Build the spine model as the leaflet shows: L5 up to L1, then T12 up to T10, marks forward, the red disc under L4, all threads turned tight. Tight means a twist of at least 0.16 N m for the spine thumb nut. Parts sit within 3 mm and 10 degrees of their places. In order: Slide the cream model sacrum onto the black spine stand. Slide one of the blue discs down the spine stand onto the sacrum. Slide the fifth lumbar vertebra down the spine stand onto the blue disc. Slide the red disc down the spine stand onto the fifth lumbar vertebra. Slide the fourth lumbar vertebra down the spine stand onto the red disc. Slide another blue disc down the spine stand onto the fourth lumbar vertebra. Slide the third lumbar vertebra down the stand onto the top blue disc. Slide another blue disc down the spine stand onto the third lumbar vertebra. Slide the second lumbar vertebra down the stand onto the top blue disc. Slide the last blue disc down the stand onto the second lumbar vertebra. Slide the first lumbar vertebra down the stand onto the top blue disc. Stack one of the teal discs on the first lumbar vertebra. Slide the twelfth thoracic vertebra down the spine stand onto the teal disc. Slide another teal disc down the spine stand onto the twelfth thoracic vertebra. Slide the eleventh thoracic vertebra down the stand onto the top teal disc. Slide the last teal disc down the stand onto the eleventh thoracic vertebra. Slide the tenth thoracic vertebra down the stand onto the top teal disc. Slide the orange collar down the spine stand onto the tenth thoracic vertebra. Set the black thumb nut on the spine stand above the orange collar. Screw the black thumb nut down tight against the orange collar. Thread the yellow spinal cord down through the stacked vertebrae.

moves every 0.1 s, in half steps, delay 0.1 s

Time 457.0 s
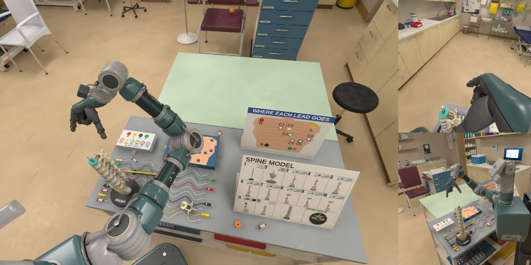C554 R400630347487586452404501527071t515488623i515606624m506543574r490541566l479539560e479651347

R500452496e503454499
R500454496e503456499
R499458497e503458497
R497456497e503458497
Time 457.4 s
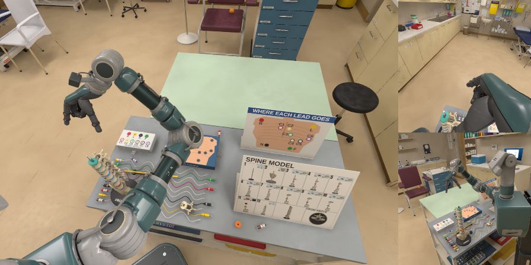C554 R400622347487587452404501527071t515488623i515606624m506543574r490541566l479539560e479644347

R498454495e503454497
R500448496e503452499
R500452496e503454499
R499456497e503458499
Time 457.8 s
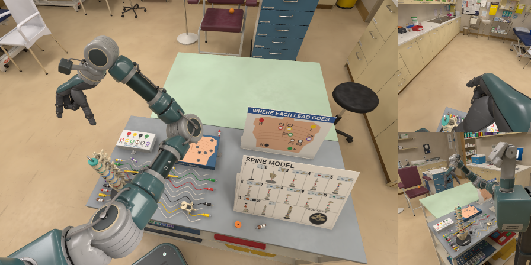C554 R400612347487587452404501527071t515488623i515606624m506543574r490541566l479539560e479634347

R499458497e503460499
R499458497e503460499
R500460496e503462499
R500466496e503468497
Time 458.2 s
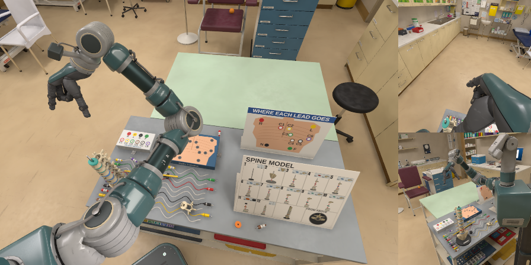C554 R400604347487587452404501527071t515488623i515606624m506543574r490541566l479539560e479625347

R500458496e503460497
R498452495e503456499
R498454495e503458499
R500460496e503462497
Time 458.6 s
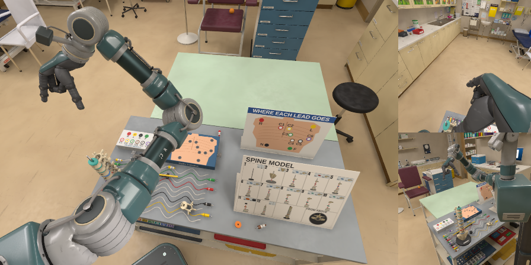C554 R400595347487587452404501527071t515488623i515606624m506543574r490541566l479539560e479617347

R499458497e506458496
R499456497e506456496
R500462496e509460495
R500474496e509474495
